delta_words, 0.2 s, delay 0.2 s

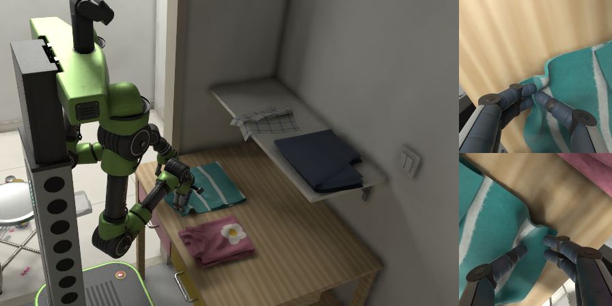R -51 1327 1480, 0 100 0, -41 0 -91, 22, tips 0 -20 145, 12 19 147, -12 19 147. L -133 1337 1652, 0 100 0, 100 0 1, 0, tips 0 7 142, 12 -7 144, -12 -9 145. Base. Camera 2104, 6 58 81, 99 -10 0

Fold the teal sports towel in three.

R left 1 up 3 near 3 tipnear 1 open 14t500493500i500507500m500507500 L down 1t500484492i500513494m500514494 B500500500
